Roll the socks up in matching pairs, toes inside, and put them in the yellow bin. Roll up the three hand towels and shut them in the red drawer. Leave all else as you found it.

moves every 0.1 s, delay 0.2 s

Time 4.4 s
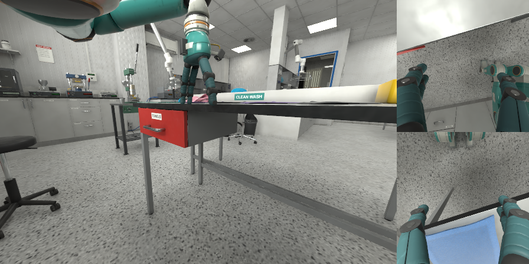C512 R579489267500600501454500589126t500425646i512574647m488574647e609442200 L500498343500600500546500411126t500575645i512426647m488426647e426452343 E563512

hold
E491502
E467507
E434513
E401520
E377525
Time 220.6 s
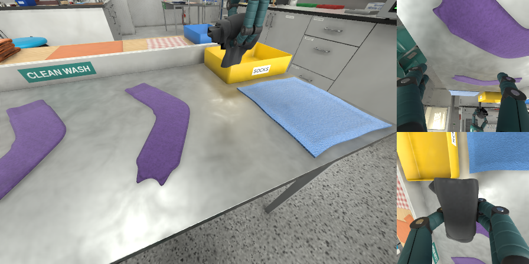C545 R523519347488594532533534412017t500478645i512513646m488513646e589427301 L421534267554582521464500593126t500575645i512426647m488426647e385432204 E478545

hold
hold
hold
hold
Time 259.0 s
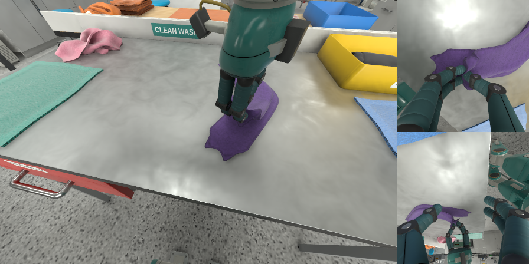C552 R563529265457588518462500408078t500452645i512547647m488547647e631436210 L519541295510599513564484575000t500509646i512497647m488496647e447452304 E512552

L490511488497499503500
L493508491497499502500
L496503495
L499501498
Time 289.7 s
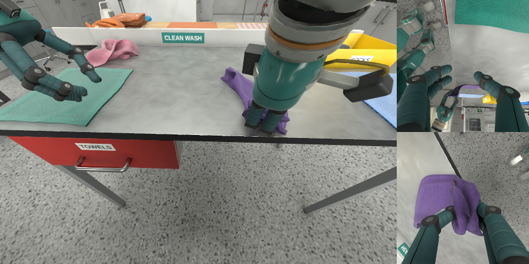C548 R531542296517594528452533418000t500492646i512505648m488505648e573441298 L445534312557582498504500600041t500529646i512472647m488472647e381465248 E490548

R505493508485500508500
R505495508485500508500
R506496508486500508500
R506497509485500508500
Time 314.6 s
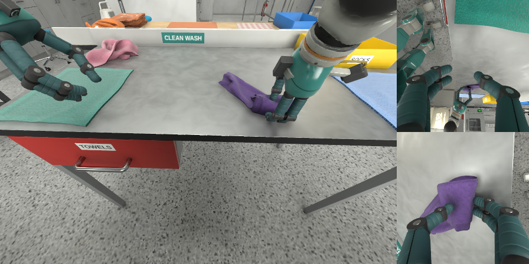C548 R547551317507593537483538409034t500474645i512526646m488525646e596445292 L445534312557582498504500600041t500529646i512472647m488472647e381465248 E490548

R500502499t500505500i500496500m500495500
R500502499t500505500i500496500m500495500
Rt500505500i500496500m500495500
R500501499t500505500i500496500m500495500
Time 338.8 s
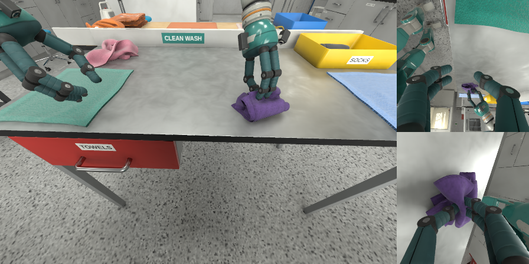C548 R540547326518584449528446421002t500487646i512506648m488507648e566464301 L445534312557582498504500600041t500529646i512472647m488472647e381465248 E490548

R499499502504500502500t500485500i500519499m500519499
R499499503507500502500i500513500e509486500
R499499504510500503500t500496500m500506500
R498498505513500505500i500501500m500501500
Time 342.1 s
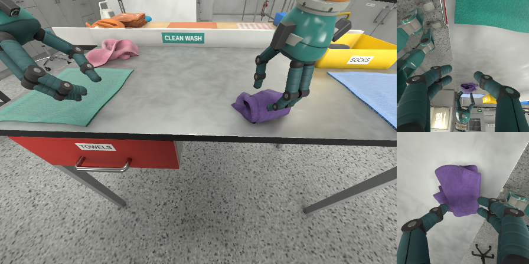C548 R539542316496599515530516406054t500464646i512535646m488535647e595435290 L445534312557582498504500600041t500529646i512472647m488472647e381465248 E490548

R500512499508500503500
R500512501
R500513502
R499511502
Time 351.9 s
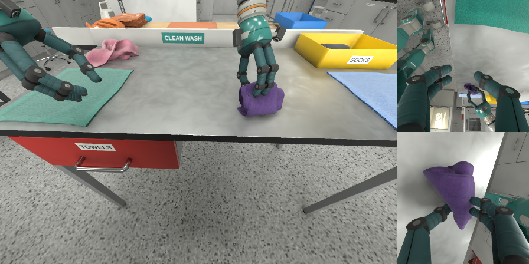C548 R536546328516585450526448419037t500470646i512525647m488524647e563464301 L445534312557582498504500600041t500529646i512472647m488472647e381465248 E490548

R499499505513500504500e520477499
R499498504513500504500m500499500e520479497
R500498503512500504500m500499500e518483496
R499495504510500504500
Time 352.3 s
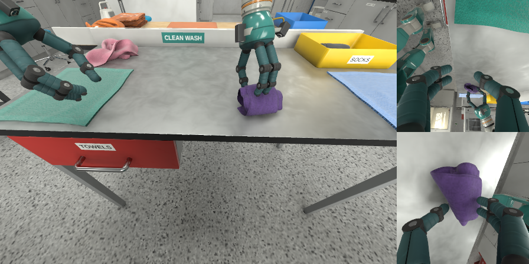C548 R536546330511593465528463411051t500465646i512533647m488534647e569456301 L445533312557582498504500600041t500529646i512472647m488472647e381464248 E490548

R499494503508500503500
R499492502508500502500
R500489502508500502500
R500487502508500503500
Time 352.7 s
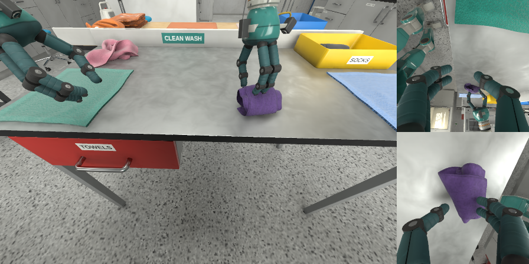C548 R535544331507598479530478407050t500466646i512533647m488533647e576450299 L445534312557582498504500600041t500529646i512472647m488472647e381465248 E490548

R500486501508500503500
R500489500506500502500
R500492500504500501500e504488497
R500495500
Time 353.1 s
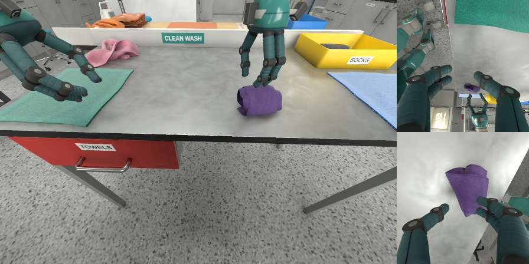C548 R535539332503600491530490405050t500466646i512533647m488533647e581443297 L445534312557582498504500600041t500529646i512472647m488472647e381465248 E490548

R500498500
hold
hold
R501501498501500500500t500496500i500504500m500504500
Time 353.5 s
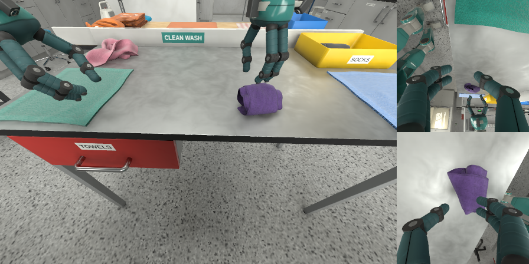C548 R535537332502600493530493405050t500466646i512533647m488533647e583439296 L445533312557582498504500600041t500529646i512472647m488472647e381464248 E490548

R501500497502500501500t500488500i500513500m500513500
R502500495503500501500t500480500i500521500m500521500
R503500494504500501500t500479500i500521500m500521500
R504500494504500501500
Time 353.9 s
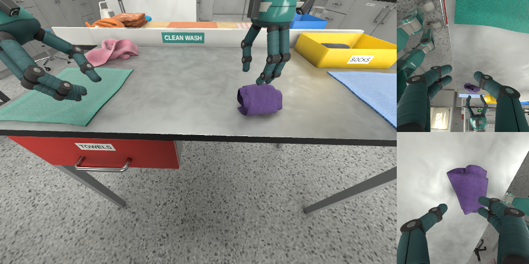C548 R535537331501600495530495405063t500459646i512540647m488540647e583439295 L445533312557582498504500600041t500529646i512472647m488472647e381464248 E490548

R503500494504500501500
R502500494505500502500
R502501495505500502500
R502501495504500501500m500501500
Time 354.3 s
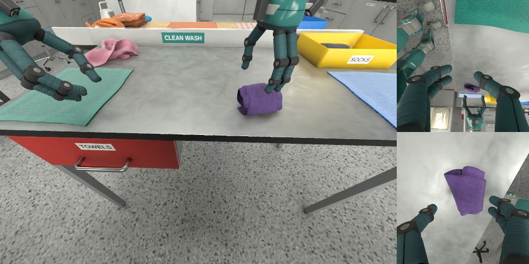C548 R536537329500600501530501405097t500442646i512557647m488557647e587436294 L445533312557582498504500600041t500529646i512472647m488472647e381464248 E490548

R502502495503500501500
R502506495502500501500
R502510496502500500500
R501513497502500500500e497502502
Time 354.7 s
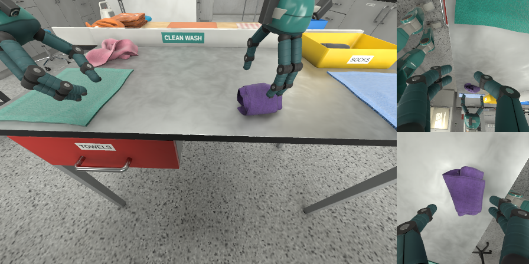C548 R537538326497600507530508405099t500441646i512557647m488558647e590434292 L445534312557582498504500600041t500529646i512472647m488472647e381464248 E490548

R500514497e496503502
R500513498501500501500e497505502
R500512499
R501513499500500500500
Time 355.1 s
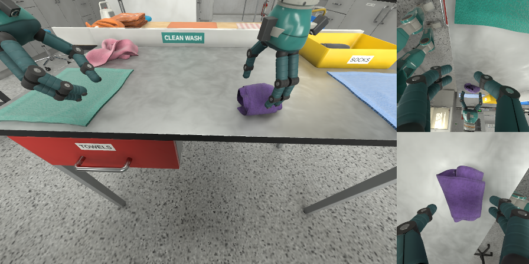C548 R538543325497600509530510405099t500441646i512557647m488558647e589436293 L445534312557582498504500600041t500529646i512472647m488472647e381465248 E490548

R500512501
R500512501
R500511501
R500509501
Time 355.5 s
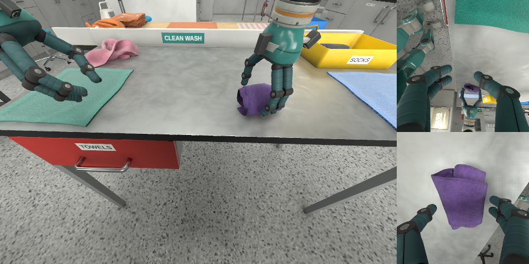C548 R538548325497599510530510405099t500441646i512557647m488558647e588439294 L445534312557582498504500600041t500529646i512472647m488472647e381465248 E490548

R499507500
R500504500
hold
hold
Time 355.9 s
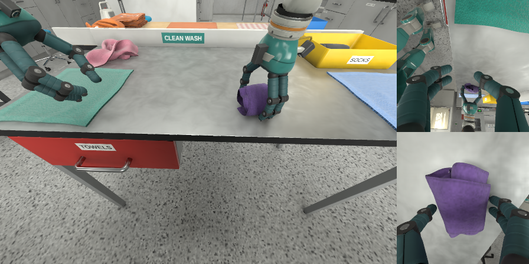C548 R537552325497599510530510405099t500441646i512557647m488558647e586442295 L445534312557582498504500600041t500529646i512472647m488472647e381465248 E490548

hold
Rt500509500i500493500m500493500
Rt500512500i500489500m500489500
R500500500501500500500t500511500i500489500m500489500
Rt500507500i500489500m500489500
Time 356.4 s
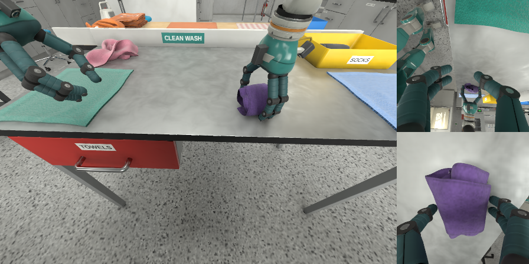C548 R538553325497599510530510405092t500445646i512554647m488555647e587442295 L445534312557582498504500600041t500529646i512472647m488472647e381465248 E490548

Rt500504500i500489500m500489500
Rt500504500i500489500m500488500
R500500499501500500500t500505500i500488500m500488500
Rt500507500i500488500m500488500
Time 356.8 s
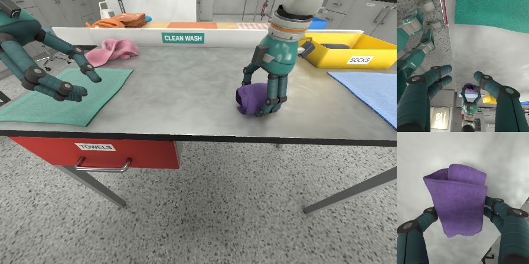C548 R538553325497599511530511405070t500454646i512541647m488541647e587442295 L445534312557582498504500600041t500529646i512472647m488472647e381465248 E490548

Rt500510500i500488500m500488500
R500500500501500501500t500512500i500487500m500487500
Rt500512500i500487500m500487500
Rt500512500i500494500m500494500
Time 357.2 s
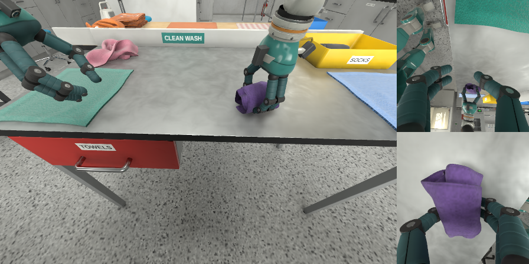C548 R538553325497599512530512405052t500461646i512530647m488530647e587442295 L445534312557582498504500600041t500529646i512472647m488472647e381465248 E490548

Rt500513499i500494499m500494499
Rt500503499e503503500
R500501500501500500500t500504498i500492498m500493498
Rt500507498i500490498m500491498e506505499
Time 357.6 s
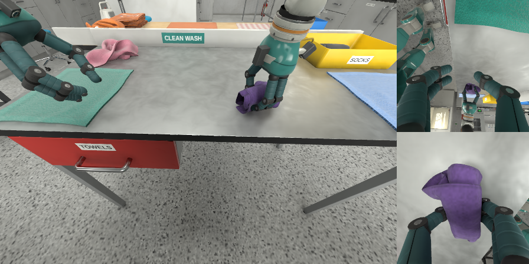C548 R538552325496599512530513406027t500475646i512520647m488520647e587442295 L445534312557582498504500600041t500529646i512472647m488472647e381465248 E490548

Rt500509498i500491498m500491498
hold
R500501499501500500500t500507498i500494498m500494498
Rm500495499
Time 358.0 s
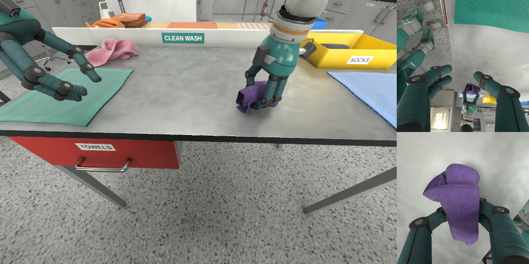C548 R538553325496599513530514406018t500478645i512513646m488513646e589443294 L445534312557582498504500600041t500529646i512472647m488472647e381465248 E490548

hold
Ri500495499
R501501500501500501500t500507498
Rm500496499
hold
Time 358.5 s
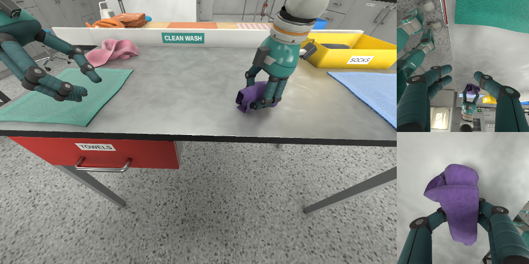C548 R538553325496599514530515406015t500479645i512511645m488511645e589443294 L445534312557582498504500600041t500529646i512472647m488472647e381465248 E490548

hold
R500501500501500500500t500506499
Rt500505499i500496499m500497499
Ri500497499
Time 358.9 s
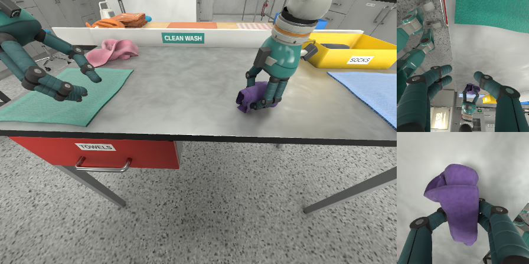C548 R538553325495599515530516406015t500479645i512511646m488511646e590443294 L445534312557582498504500600041t500529646i512472647m488472647e381465248 E490548

R499500501t500504499
R499500501501500500500t500503499i500498500m500499500
Rt500502499i500499500
hold
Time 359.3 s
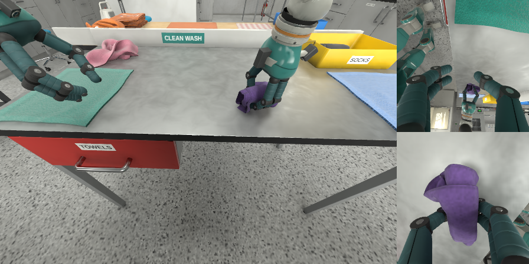C548 R538553325495599516530517406015t500478645i512511646m488511646e589443294 L445534312557582498504500600041t500529646i512472647m488472647e381465248 E490548

Rt500502500i500499500m500499500
hold
Rt500503499i500498499
Rt500503499
Ri500498499
hold
R500496501
R500489501
R500480501
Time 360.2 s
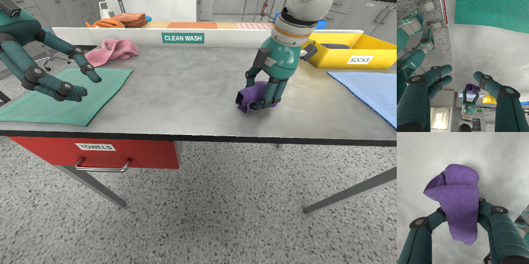C548 R538553325495598517530518406018t500477645i512512646m488512646e589443294 L445534312557582498504500600041t500529646i512472647m488472647e381465248 E490548

R500473501
R501470502501502500500
R501470502502505501500
R503470503504508501500
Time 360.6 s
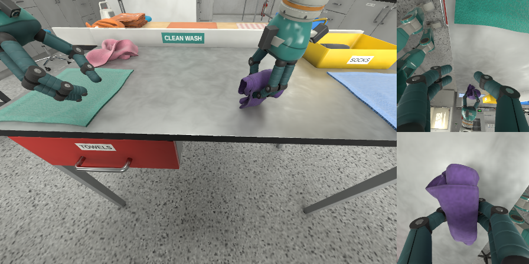C548 R538543325495598517530518406018t500477645i512512646m488512646e592439292 L445534312557582498504500600041t500529646i512472647m488472647e381465248 E490548

R505471504506510501500e506481490
R507471505507511500500
R509471505507511500500
R512471506507511501500
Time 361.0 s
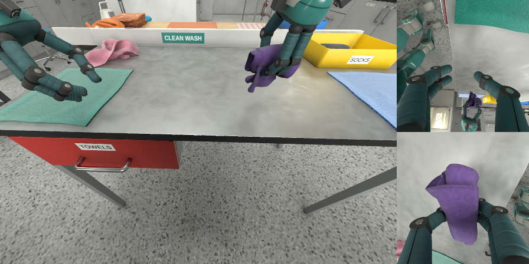C548 R539530327496597525517525405018t500477645i512512646m488512646e596430288 L445534312557582498504500600041t500529646i512472647m488472647e381465248 E490548

R513472506506511501500
R512476506505509501500
R509482504504507500500
R506490503503504500500
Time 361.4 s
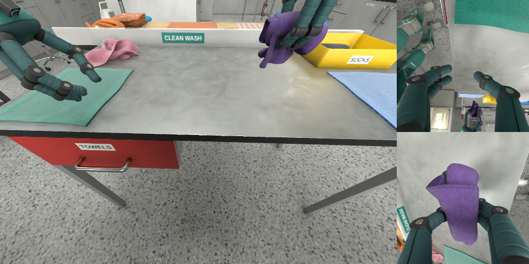C548 R545518330500594534501534406018t500477645i512512646m488512646e601424282 L445534312557582498504500600041t500529646i512472647m488472647e381465248 E490548

hold
R500500500500501500500
hold
hold
